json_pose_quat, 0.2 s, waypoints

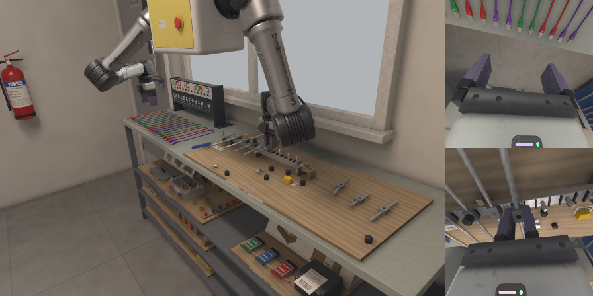R 236 -114 891, 0 0 -100, -2 -100 0, 19. L 39 569 991, 0 0 -100, 0 -100 0, 94. Base. Camera -559 -888 1337, 54 75 -38, 80 -60 -6
{"right": {"position": [0.236, -0.114, 0.891], "rotation": [0.000, -1.000, 0.011, 0.000], "gripper": 0.019}, "left": {"position": [0.039, 0.569, 0.991], "rotation": [0.000, -1.000, 0.000, 0.000], "gripper": 0.094}, "base": [0.000, 0.000, 0.000]}

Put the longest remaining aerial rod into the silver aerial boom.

{"right": {"position": [0.236, -0.114, 0.880], "gripper": 0.000}}
